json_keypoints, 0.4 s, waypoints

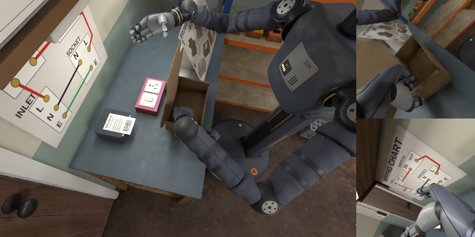R 608 -147 349, 29 95 8, 95 -28 -13, 96, tips 15 -12 123, 21 106 124, 4 106 125, -13 107 122, -28 104 102. L 502 69 82, 16 -6 -99, 32 95 0, 23, tips 15 -27 125, 21 -65 125, 4 -65 126, -12 -66 122, -28 -67 109. Base. Camera 591 381 751, -10 -45 -89, -99 11 5
{"right": {"points": [573.4, -261.8, 339.4, 553.3, -131.1, 356.4, 663.6, -163.6, 340.8], "thumb": [15.0, -12.0, 123.1], "index": [21.1, 105.6, 124.2], "middle": [4.0, 106.3, 125.3], "ring": [-12.5, 106.7, 121.6], "little": [-28.2, 104.4, 102.2]}, "left": {"points": [482.5, 76.2, 200.5, 508.9, 89.7, 82.3, 495.2, 48.9, 82.4], "thumb": [15.2, -26.8, 124.5], "index": [21.0, -64.9, 125.4], "middle": [4.1, -64.9, 125.8], "ring": [-12.4, -65.7, 121.9], "little": [-27.7, -67.0, 109.3]}, "base": [0.0, 0.0, 0.000]}

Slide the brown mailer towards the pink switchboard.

{"right": {"points": [573.7, -261.9, 339.1, 553.7, -131.3, 356.1, 663.9, -163.8, 340.5]}, "left": {"points": [482.7, 76.8, 191.9, 506.7, 82.3, 73.7, 498.3, 57.3, 73.8], "thumb": [15.3, -35.6, 124.1], "index": [21.0, -56.5, 125.1], "middle": [4.1, -56.7, 125.9], "ring": [-12.4, -55.1, 121.9], "little": [-27.8, -57.1, 109.3]}}
